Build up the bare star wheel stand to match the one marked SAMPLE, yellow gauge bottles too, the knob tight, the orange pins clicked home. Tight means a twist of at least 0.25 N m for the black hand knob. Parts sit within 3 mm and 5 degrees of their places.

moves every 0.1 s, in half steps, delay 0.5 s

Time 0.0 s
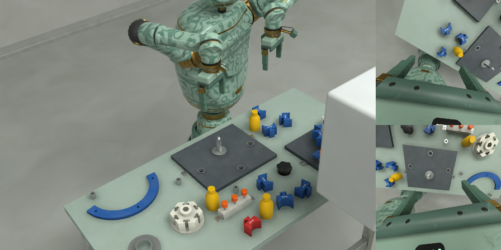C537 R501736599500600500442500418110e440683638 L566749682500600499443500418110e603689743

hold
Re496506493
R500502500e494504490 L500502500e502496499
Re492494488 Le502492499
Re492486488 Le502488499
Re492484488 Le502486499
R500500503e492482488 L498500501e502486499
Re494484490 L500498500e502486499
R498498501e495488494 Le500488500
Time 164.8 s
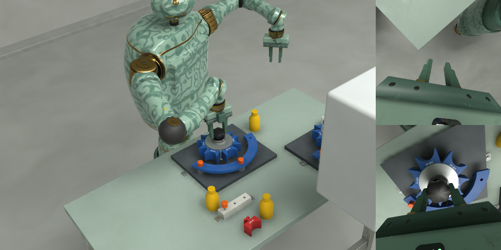C537 R503791618500600498593501536049e465737558 L577779737500600499404500526030e541722800

R496500498503612500500e495488497
R496500498502612499500
R496500498502612499500
R496500498502612499500
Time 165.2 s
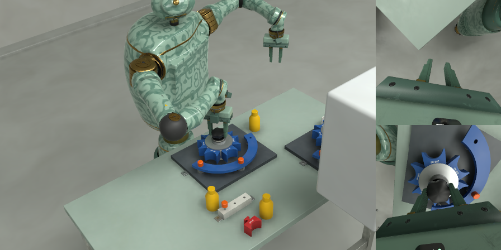C537 R504791618499600499585500447049e467731558 L577779737500600499404500526030e541722800

R496500498502612499500
R496500498502612499500
R496500498502610499500
R496500501502608499500e496492498
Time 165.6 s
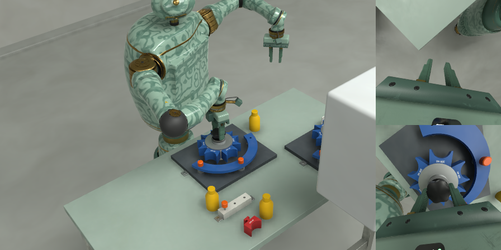C537 R504791618499600500518500402049e467727558 L577779737500600499404500526030e541722799

R496500501502594499500
R496500501502574499500
R496500501502542499500
hold
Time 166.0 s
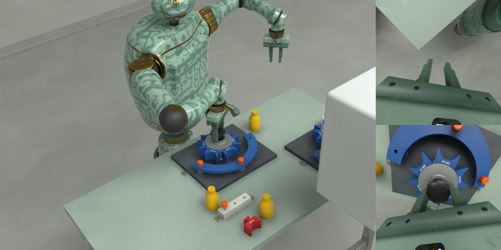C537 R504791618499600501441500419049e467723557 L577779737500600499404500526030e541722799

hold
hold
R497498500500500500500
hold
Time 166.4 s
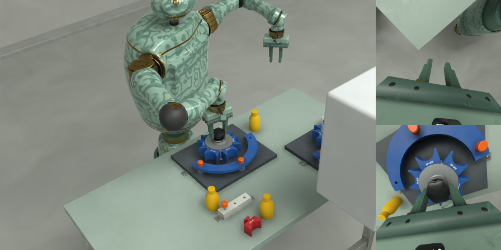C537 R504791618500600501408500461049e467721558 L577779737500600500404500526030e541722799

hold
hold
R498498501500500500500
hold
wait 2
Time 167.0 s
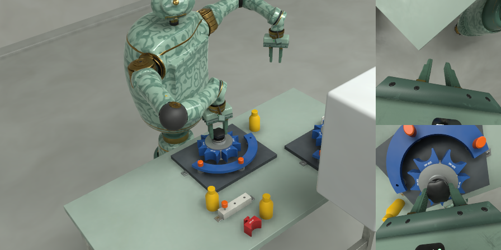C537 R504791618500600501407500463049e468721558 L577779737500600500404500526030e541722800

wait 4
R498500501500500500520
hold
hold
hold
R500498500500496500500
R500498500502472499500
R497500500502444499500
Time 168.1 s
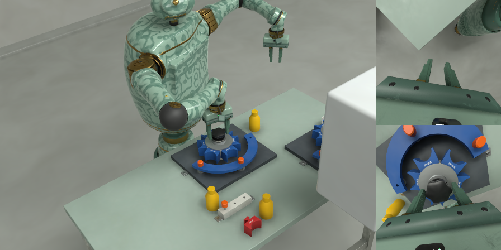C537 R504792618499600501407500463069e468721558 L577779737500600500404500526030e541722800

R497500500502416499500
R497500500500394500500
R500500500499384498500
R500500500499384498500
R499500498500384500500e497522500
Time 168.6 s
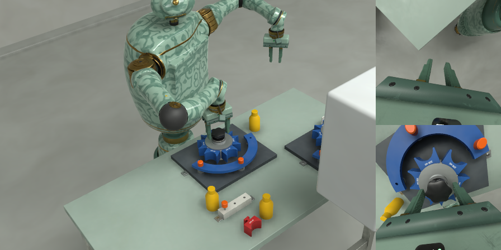C537 R504791618500600501413500450069e467722557 L577779737500600499404500526030e541722800

R500498500500384500500
R500500500499382498500
R498500501499384498500
R498500501499384498500e497524503
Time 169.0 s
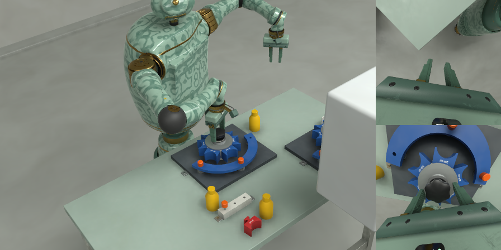C537 R503792618499600501472501404069e466725557 L577779737500600500404500526030e541722800

R500500500500384500500
R499500498500384500500
R499500498499384498500
R500498500499384498500e497524503
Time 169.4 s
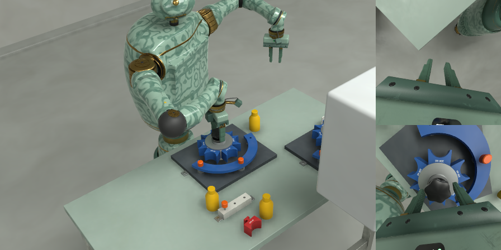C537 R503792618499600500545501411069e466729557 L577779737500600500404500526030e541722800

R500498500499384498500
R500500500499382498500
R500500500499384498500
R498500501499384498500
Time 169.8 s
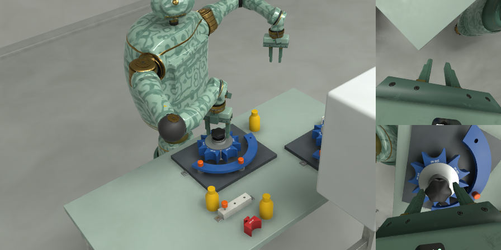C537 R503792618499600500599501486069e465734558 L577779737500600500404500526030e541722800

R498500501499384498500e491530505
R500500500500384500500
R500500500500384500500
R500500500499384498500
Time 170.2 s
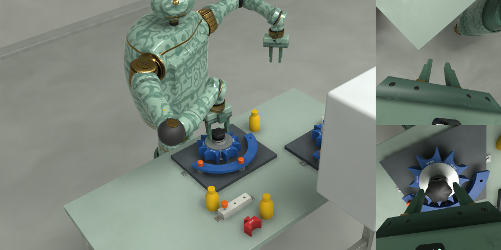C537 R503792618500600499575501566069e464739558 L577779737500600500404500526030e541722800

R498498501499386498500e492528507
R498498501499400498500
R500500500500420500460
R500500500500454500460
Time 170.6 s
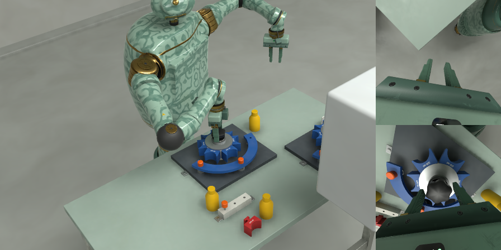C537 R503792618501600500499500600069e463745559 L577779737500600499404500526030e541722800

R500500500500484500460
R500500500500498500490
R500500500500504500490
R500500500500526500490
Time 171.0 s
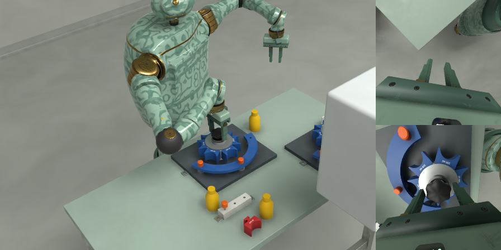C537 R503791618501600500435501576069e461749560 L577779737500600500404500526030e541722800

R500500500500554500500
R500500500500584500500
R500500500500604500500e506482495
R500500500501612502500
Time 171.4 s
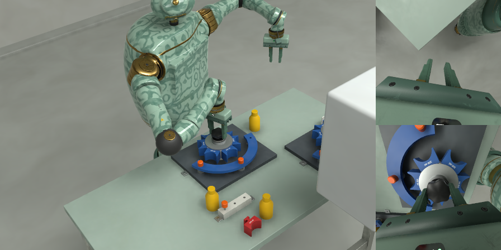C537 R503791618501600500421501561050e461750561 L577779737500600500404500526030e541722800

R500500500501614502500
R500500500503616500500
R500500497502616499500
R500500497503614500500
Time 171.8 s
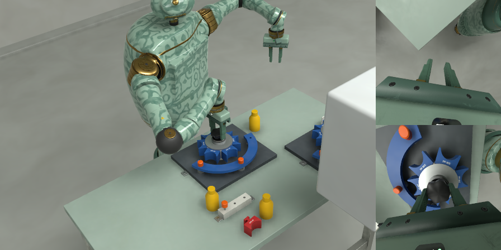C537 R503791618501600500448501585050e462747560 L577779737500600500404500526030e541722800

R500500497503616500500e502484499
R500500497500618500500
R500500497500616500500
R497500497500614500500
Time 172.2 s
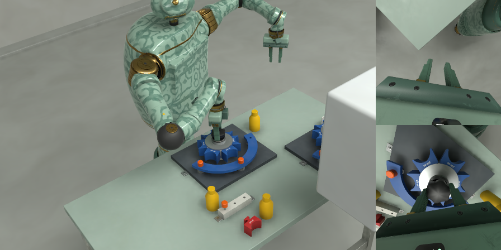C537 R503792618501600498538501592050e464740559 L577779737500600499404500526030e541722800

R497500497500614500500
R497500497500616500500
R497500497500616500500e500484497
R497500497501616502500
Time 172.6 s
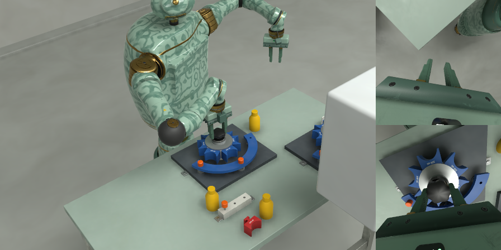C537 R503792618499600499595501532050e465736558 L577779737500600499404500526030e541722800

R496500498501616502500
R496500498501616502500
R496500498501616502500
R496500498503616500500
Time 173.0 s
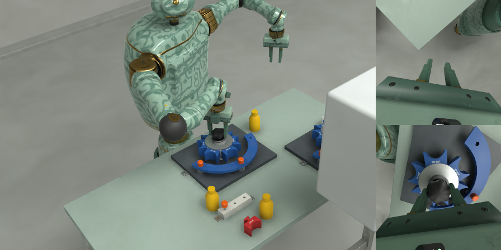C537 R504792618499600499592501460050e466732558 L577779737500600499404500526030e541722800

R496500498503616500500e495488497
R494500500503616500500
R496500501503614500500
R496500501503598500500
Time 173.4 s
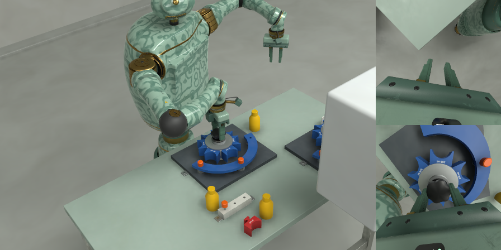C537 R504792618499600500520500402050e467726558 L577779737500600499404500526030e541722799

R496500501502576499500
R496500501502546499500
R496500501502518499500
hold
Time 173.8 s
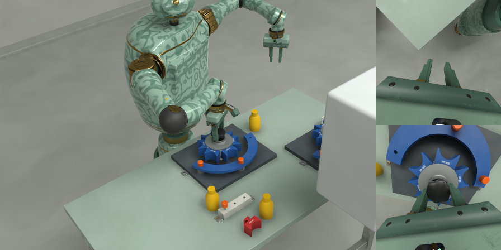C537 R504792618499600500439500421050e467723557 L577779737500600500404500527030e541722799

hold
R498500501500500500500
hold
hold
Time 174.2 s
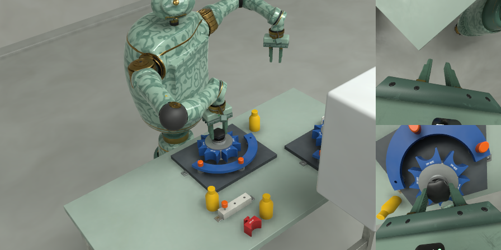C537 R504792618500600501410500457050e468721558 L577779737500600500404500526030e541722799

hold
R500500500500500500500
hold
hold
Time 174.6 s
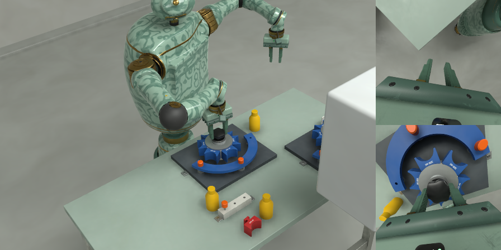C537 R504792618500600501409500458050e468721558 L577779737500600500404500527030e541722799

hold
R500500500500500500519
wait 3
R498498501500494500500
R498498501502470499500
R496500501502442499500
R497500500499414498500
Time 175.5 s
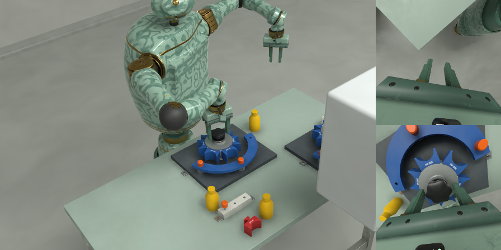C537 R504792618500600501409500458069e468721558 L577779737500600500404500526030e541722800

R497500500499394498500
R498500501500384500500
R500500500500382500500
R500500500500382500500e498524501
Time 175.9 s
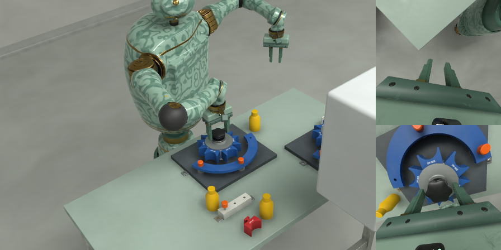C537 R503792618500600502420501440069e467722557 L577779737500600499404500526030e541722800

R500500500499384498500
R499500498499384498500
R499500498499384498500
R500498500499384498500
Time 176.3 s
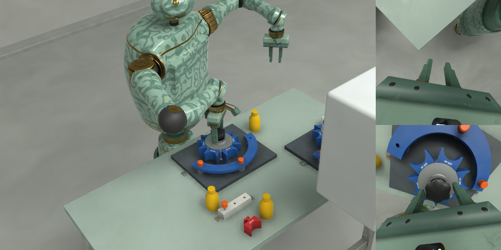C537 R503792618499600501479501402069e467724557 L577779737500600500404500526030e541722800

R500498500500384500500e498526504
R500500500498384501500
R500500500499384498500
R500500500499384498500
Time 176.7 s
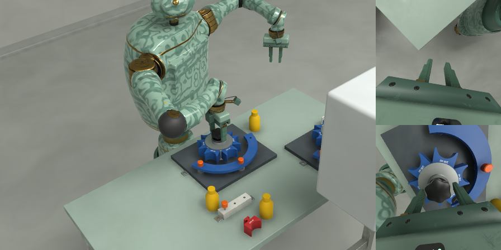C537 R503792618499600500560501420069e466729557 L577779737500600499404500526030e541722800

R499500498499382498500
R500500500499384498500
R500498500499384498500
R498500501500384500500e493528504
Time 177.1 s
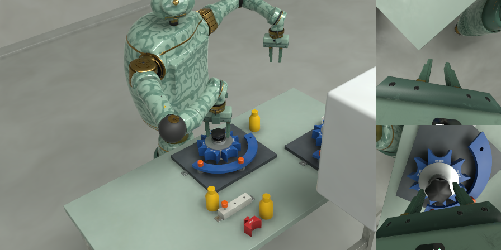C537 R503792618499600499600501504069e466734558 L577779737500600500404500526030e541722800

R498500501500384500500
R500500500500384500500
R500498500499384498500
R500500500499382498500e490530506
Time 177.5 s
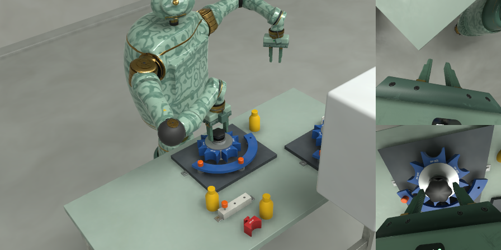C537 R503792618500600498570501571069e465737558 L577779737500600500404500526030e541722800

R498500501500386500500
R498500501500404500500
R500500500502426499460
R500500500502458499460
